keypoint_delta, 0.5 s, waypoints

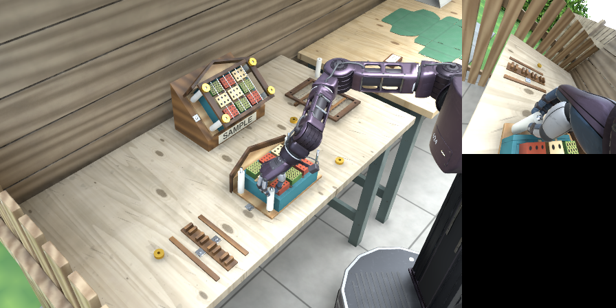R 114 972 903, -1 100 1, -96 -1 -27, 13, tips 13 25 104, 20 50 105, 5 52 105, -9 36 47, -17 33 44. Base. Camera 1076, 0 67 74, 100 0 0

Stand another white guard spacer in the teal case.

R500514500487500497513501504t501510497i499495499m500495498r500500499l501500500 B500500500
